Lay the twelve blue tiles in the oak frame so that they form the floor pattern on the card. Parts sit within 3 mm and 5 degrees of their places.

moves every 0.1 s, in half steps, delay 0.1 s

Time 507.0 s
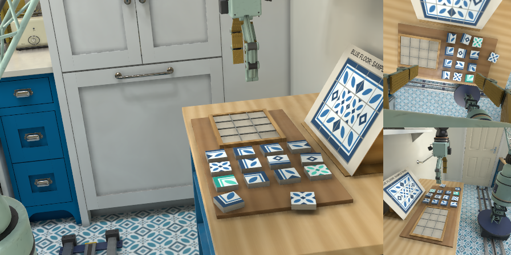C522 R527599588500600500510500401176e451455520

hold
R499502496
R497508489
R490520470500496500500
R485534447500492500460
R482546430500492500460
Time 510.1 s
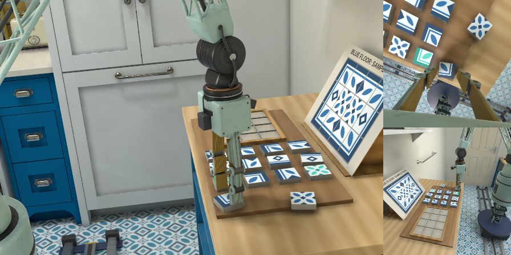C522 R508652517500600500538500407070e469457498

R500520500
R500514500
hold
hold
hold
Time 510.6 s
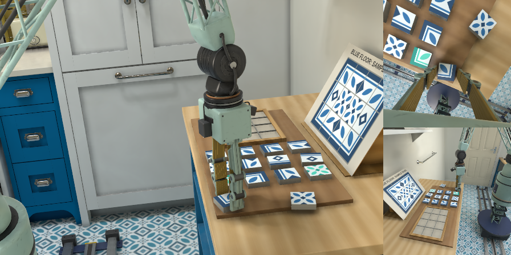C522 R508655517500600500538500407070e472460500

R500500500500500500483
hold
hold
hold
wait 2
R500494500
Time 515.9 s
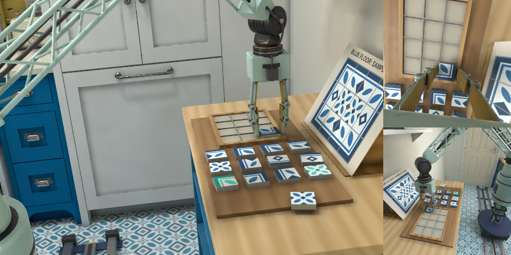C522 R548654615500600500600500509069e478500550

R501470498
R506458493
R518454476
R535458452
R549472433
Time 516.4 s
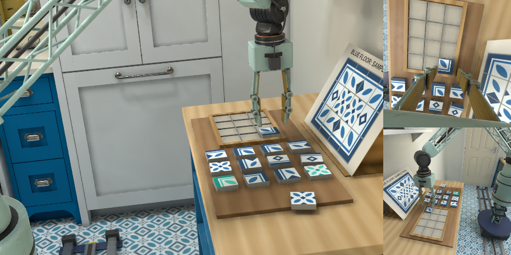C522 R550644612500600500600500509069e477495546

R559488424
R555502427
R546516437
R533524453
R521528471
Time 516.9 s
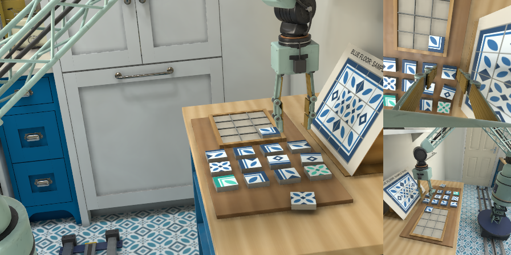C522 R564644593499600501600501509069e485493535

R510526488
R503520497
R501514498
hold
hold
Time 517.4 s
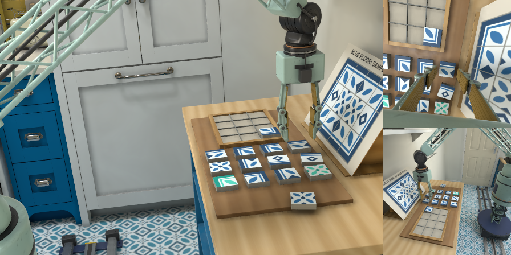C522 R566649590499600500600500509069e488496534

hold
R499508502
R499518502
R500526500
R500524500
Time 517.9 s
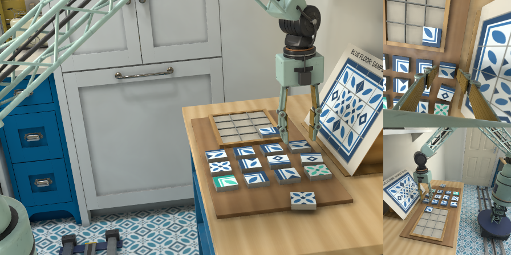C522 R566652590500600500600500509069e489497534

R500518500
R498514499
hold
R500502500
hold
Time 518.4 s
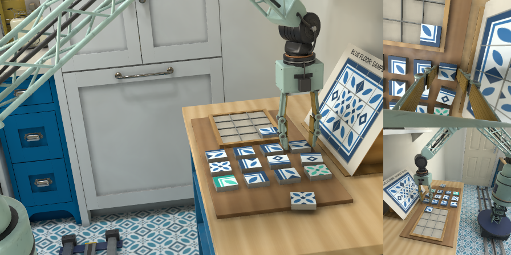C522 R566655590500600500600500509069e490500535

R500500500500502500484
hold
hold
hold
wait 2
R500494500500498500495
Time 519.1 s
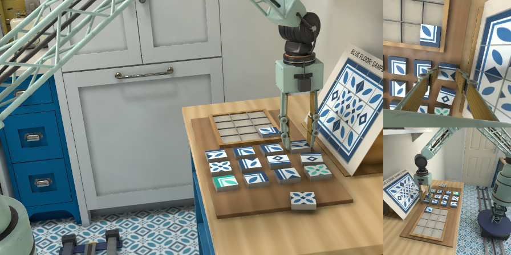C522 R566655590500600500600500508057e490499535

R500482500
R499466502500502500500
R499452504500504500500
R496446513500512500500
R490450526499524502500
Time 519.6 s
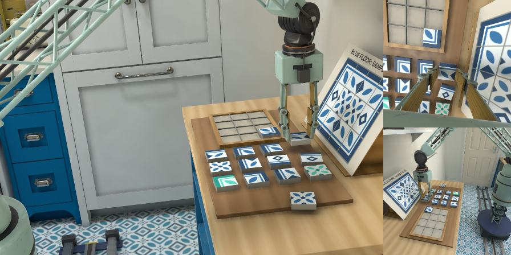C522 R566649591500600500600500508057e488496534

R484468539498530501500
R482484545498534499500
R482496547500536500500
R484500547502536501500
R484500547502534501500
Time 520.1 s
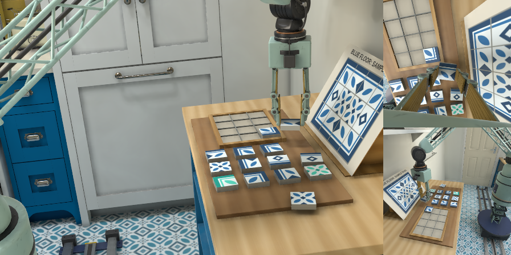C522 R562641602500600499597500475057e483495539

R482500547500534500500
R481500549500536500500
R481500549502536499500
R482498547502536499500
R482498547502536501500
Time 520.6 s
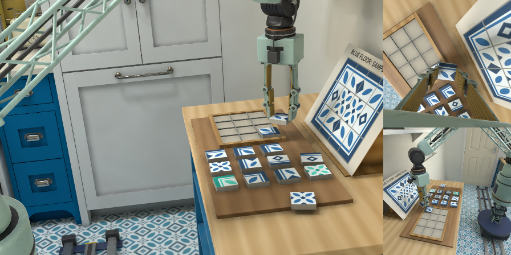C522 R557641615500600499582500443057e480499546

R484502547500536500500
R482502545500534500500
R482500547502534499500
R482498547502536499500
R482500547502536501500
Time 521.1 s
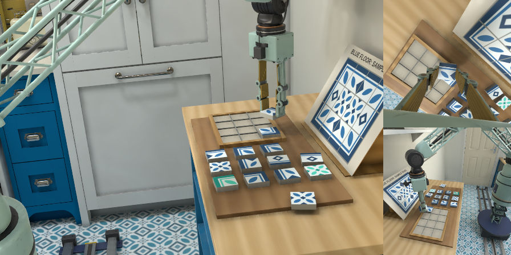C522 R552641628500600499558499418057e477503553

R482500547502534501500
R484500547502534501500
R482500547500536500500
R483506543500534500500
R487512538502532499500
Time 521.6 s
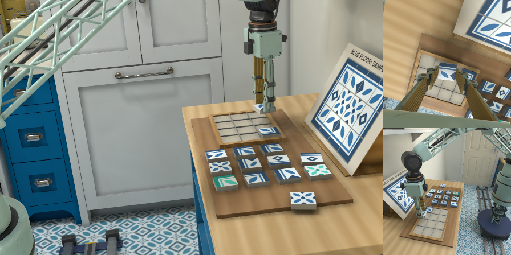C522 R547641641499600499526499403057e475509561

R492516527502526499500
R493520515502516501500
R496522507502508501500
R499516502
R500508500
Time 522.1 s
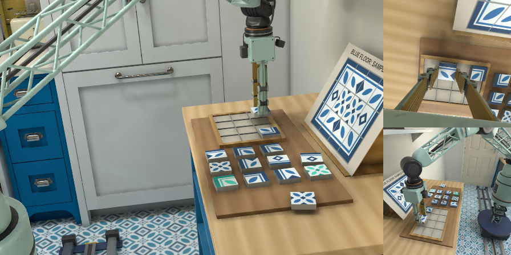C522 R545646646500600500509500400057e474515565

hold
hold
hold
hold
R500508500
R500518500
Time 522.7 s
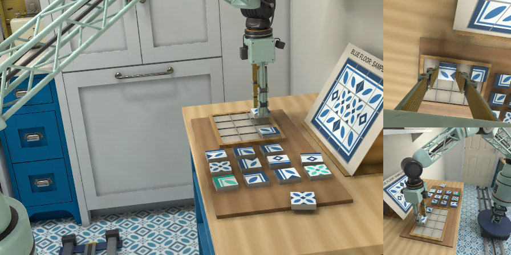C522 R545647646500600500509500400057e474515565

R500524500
R498522499
R500518500501500498500
R500512500
R500506500
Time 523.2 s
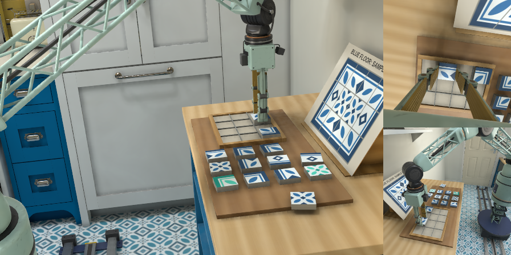C522 R545653646500600500509500400057e475518566

hold
hold
R500500500
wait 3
R500500500500500500512
hold
hold
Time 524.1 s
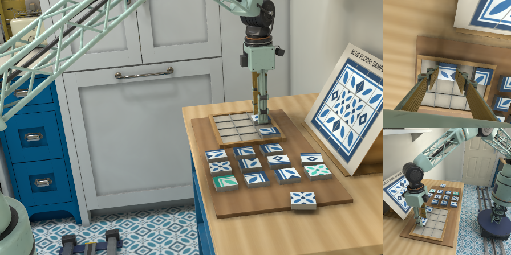C522 R545653646500600500509500400058e475518566

hold
R500496500
R500488500
R499474498
R500462492
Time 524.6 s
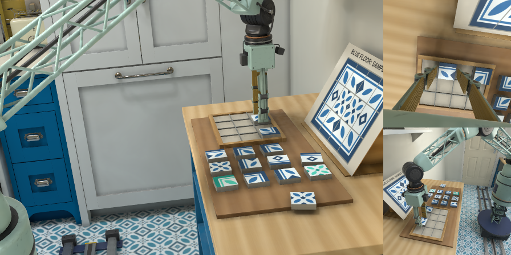C522 R545652646500600500509500400069e475517566

R501454475
R502458446499502502500
R501466419
R505480401499502502500
R505492395
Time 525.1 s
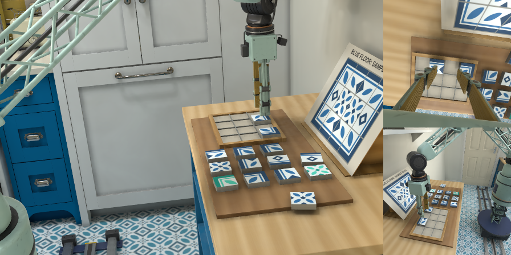C522 R545641632500600501508501400069e473503558

R505500393498502501500
R503500392
R503498392498502501500
R505498395
R505500395496502501500
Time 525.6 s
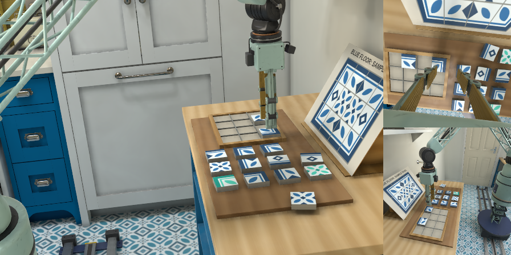C522 R546641603501600502506502400069e474487541

R505500395495504503500
R505500395
R505504399
R503514415496502501500
R503522436
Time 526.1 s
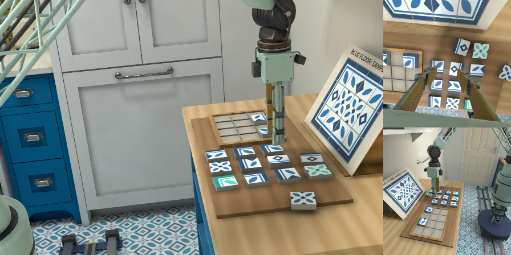C522 R547642575500600502504502400069e476477525

R503528461
R502528480
R502522494
R501514498
hold
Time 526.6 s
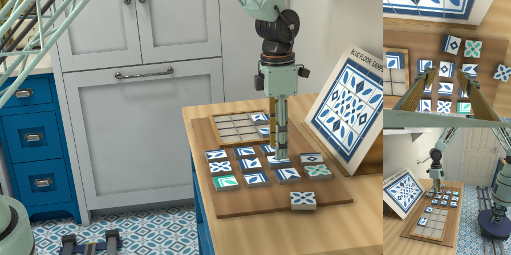C522 R547648567500600500504500400069e480478522

hold
hold
R500510500
R500520500
R500526500
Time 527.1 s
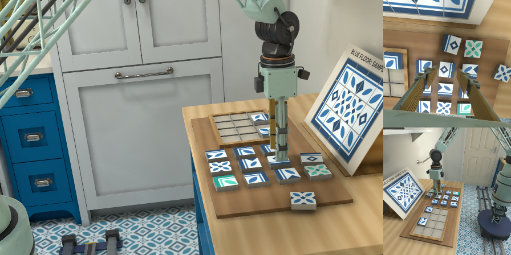C522 R547650567500600500504500400069e480479522

R500524500
R500518500
R500512500
R500506500
hold
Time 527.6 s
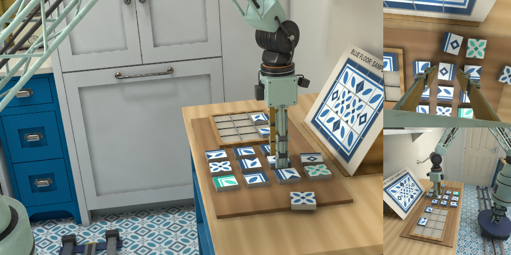C522 R547655567500600500504500400069e483482524

hold
R500500500500500500484
hold
hold
hold
hold
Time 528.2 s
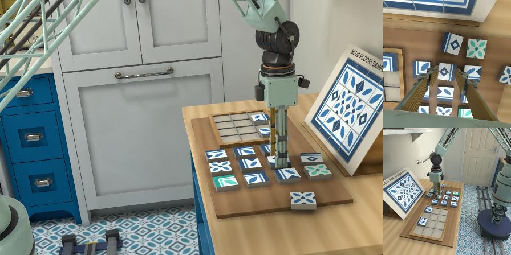C522 R547655567500600500504500400057e483482524

hold
R500494500
R500482500
R499464502
R498450508
R492448527
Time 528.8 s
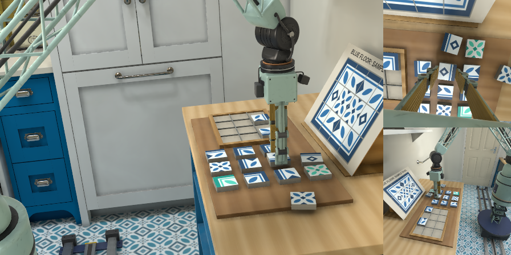C522 R547652567500600500504500400057e481480523

R483454551
R478466573500498500500
R473484584500496500500
R471498589
R470500591502496501500
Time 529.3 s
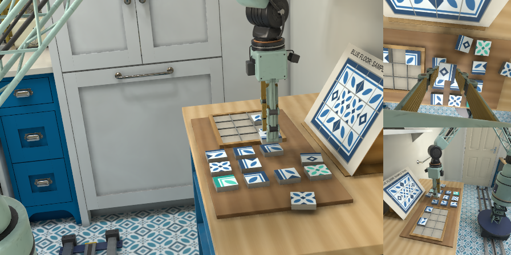C522 R543641580500600500504500400057e474477529

R472498588
R472502588
R474506580502496501500
R477510568
R483518549504498499500
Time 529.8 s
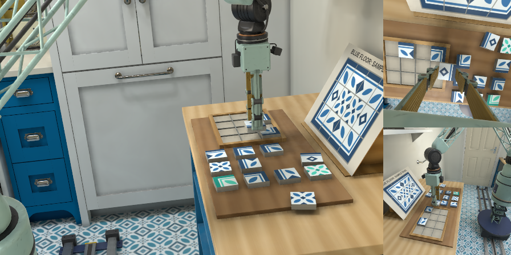C522 R535641606500600498508498400057e469483543

R491524531
R496520513
R499516502
R501508498
hold
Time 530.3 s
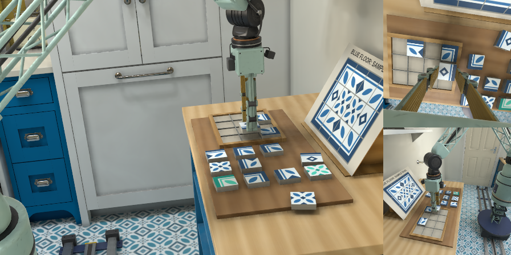C522 R532647614500600500509500400057e468488548

R500500500
hold
hold
R500508500
R500518500
R500524500
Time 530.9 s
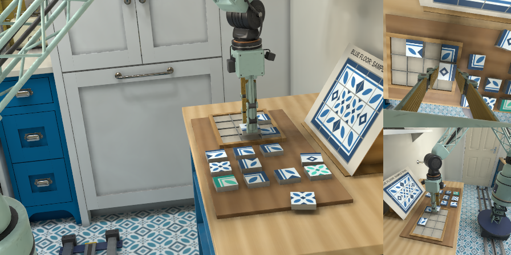C522 R532648614500600500509500400057e469488548

R500522500
R500518500
R500514500
hold
hold
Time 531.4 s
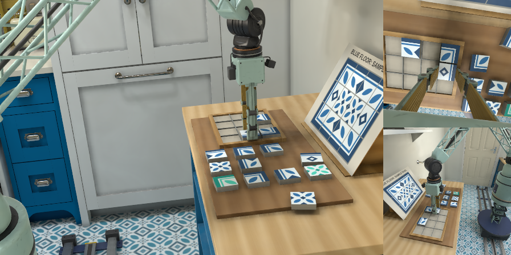C522 R532653614500600500509500400057e470491550

R500502500500498500512
hold
R500502500500500500500
hold
R500498500
R500488500
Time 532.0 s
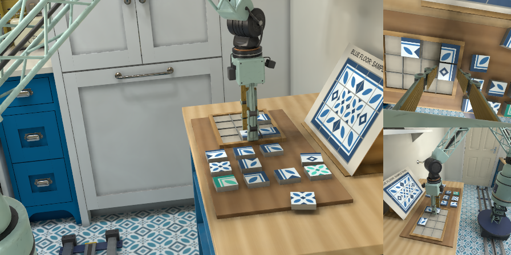C522 R532654614500600500509500400069e470491550

R501478498
R502464492
R505456483
R511454455
R518464426
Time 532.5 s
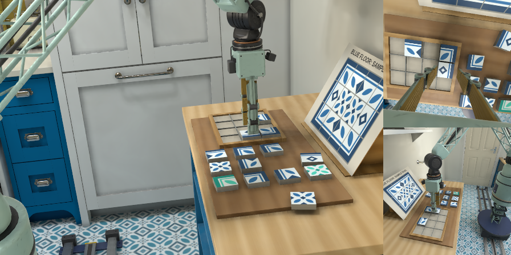C522 R533646612500600500509500400069e469487547

R524478405
R527490395
R528498394498498501500
R528500394
R528500394
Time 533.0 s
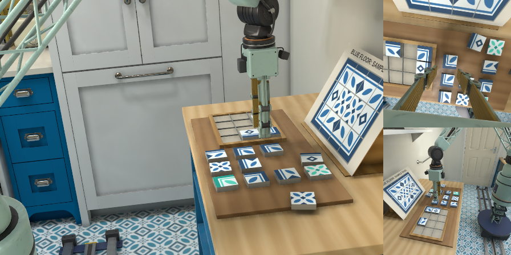C522 R539641587500600501510501401069e472476531

R528500392
R526500393
R525502397
R523512411
R519520429496498501500
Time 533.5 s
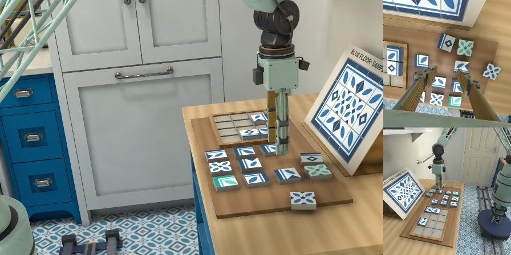C522 R546641557500600501510501401069e477471514

R512526453
R506528475
R503524490
R501518498
hold
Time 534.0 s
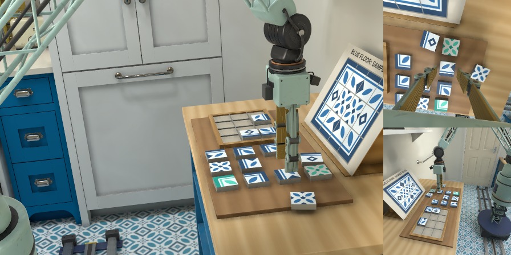C522 R549648545499600500511500401069e482473509

hold
R500500500501500498500
R502500501
hold
hold
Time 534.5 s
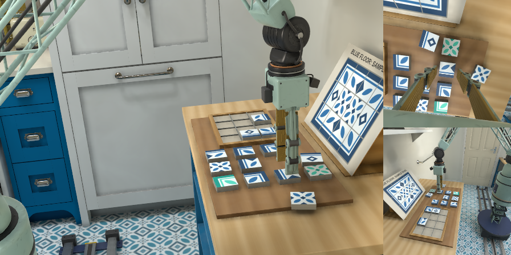C522 R549649546500600500511500401069e483473510

hold
R500510500
R500520500
R500526500
R500524500
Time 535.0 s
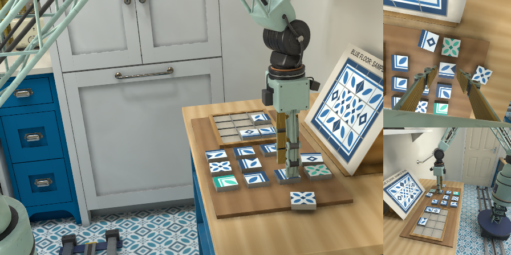C522 R549652546500600500511500401069e484475510

R500520500
R500514500
hold
hold
hold
R500500500500500500484
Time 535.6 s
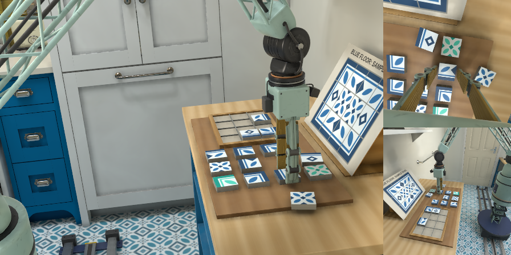C522 R549655546500600500511500401069e486477512

hold
hold
hold
hold
hold
R500494500500500500495
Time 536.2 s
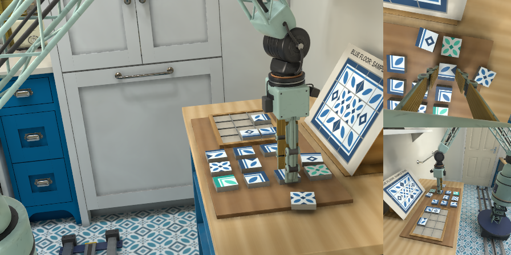C522 R549655546500600500511500401057e486477512

R500482500
R499466504
R495452509
R489448530
R478452558
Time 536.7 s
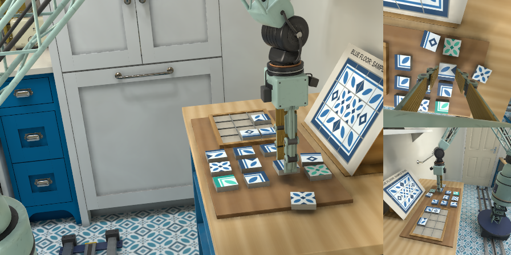C522 R549649546501600500511500401057e482473510

R471466583
R467484595
R464496600
R463500602502500501500
R461502601
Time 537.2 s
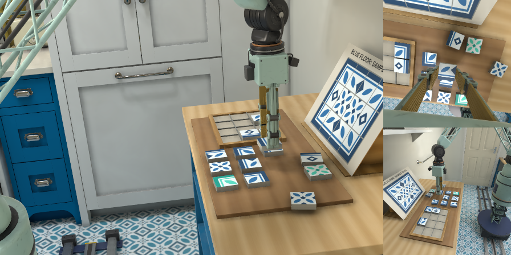C522 R540641571500600499511499401057e473472522

R463500602504502501500
R463500602
R464500600
R464502600
R464498600
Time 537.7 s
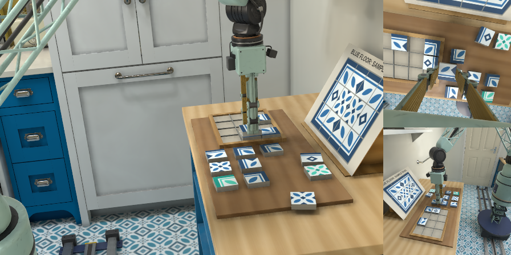C522 R530641599500600499510499401057e467477538

R463500602
R463500602
R463500602
R464502598
R468506591504502499500
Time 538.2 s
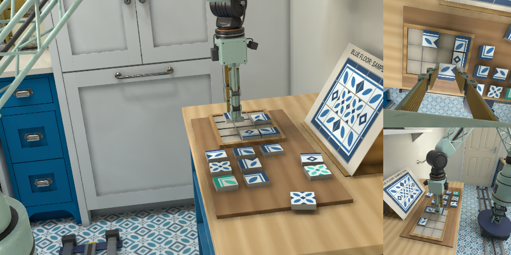C522 R520641627500600498510498401057e460486553

R473512577
R479518556
R488522534
R495520515
R501514504
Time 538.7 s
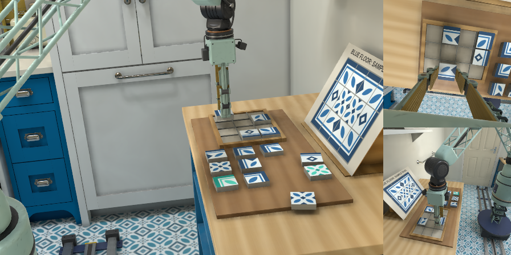C522 R514645643500600499509499400057e456494564

R500510500
hold
hold
hold
hold
R502508501
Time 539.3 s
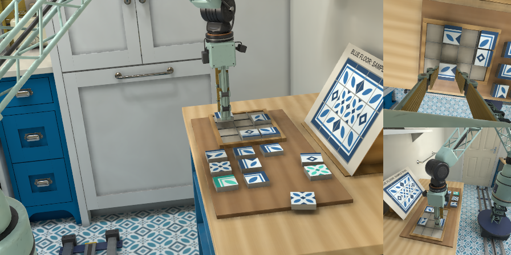C522 R514647644500600500509500400057e457495564

R502518499
R502524499
R500522500
R499516502
R500512500
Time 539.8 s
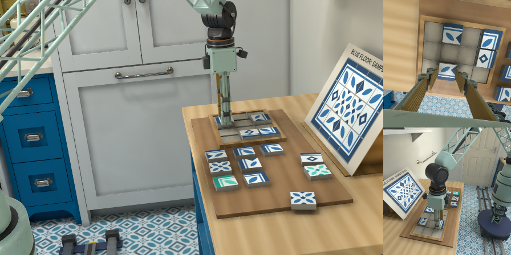C522 R514652643500600500509500400057e458498566

hold
hold
hold
R500500500500500500512
hold
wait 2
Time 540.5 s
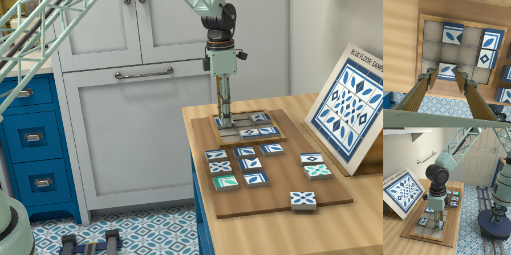C522 R514653643500600500509500400058e458499566

hold
hold
R500494500
R500484500
R499472496
R498460491
